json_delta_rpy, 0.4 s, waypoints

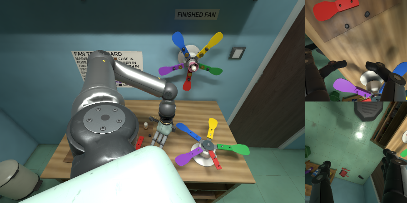R 521 -269 453, 0 0 -100, 0 100 0, 126, tips 0 -75 145, 23 74 147, 0 74 147, -23 74 147. L 331 416 132, 0 -3 -100, 88 48 -2, 42, tips 0 31 129, 23 -102 129, 0 -29 130, -23 -103 129. Base. Head 64 42. Camera 91 76 786, 32 66 -67, 90 -44 0

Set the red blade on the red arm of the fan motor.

{"right": {"position": {"x": 0.4, "y": -0.2, "z": -0.3}}, "left": {"position": {"x": -43.8, "y": 50.0, "z": -1.6}, "rotation": {"roll": 0.1, "pitch": 0.7, "yaw": 49.0}, "thumb": {"thumb_x": 0.0, "thumb_y": -0.1, "thumb_z": 0.1}, "index": {"index_x": 0.0, "index_y": -0.3, "index_z": -0.3}, "middle": {"middle_x": 0.0, "middle_y": -0.3, "middle_z": 0.1}, "ring": {"ring_x": 0.0, "ring_y": 0.9, "ring_z": 0.7}}}
